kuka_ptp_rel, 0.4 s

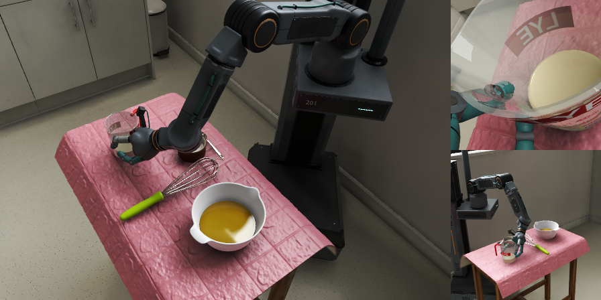R joints 43 69 79 -112 55 -80, 440 -602 47, -17 -83 -53, -37 55 -75, 65, tips 0 -21 146, 74 43 144, -13 6 146. Torso joints 516. Camera 1140 -213 829, -69 -8 -72, -15 99 4

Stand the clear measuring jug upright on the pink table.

PTP_REL {A1 -0.01, A2 -1.55, A3 0.94, A4 0.59, A5 -0.09, A6 -0.79}
GRIP(49.6)
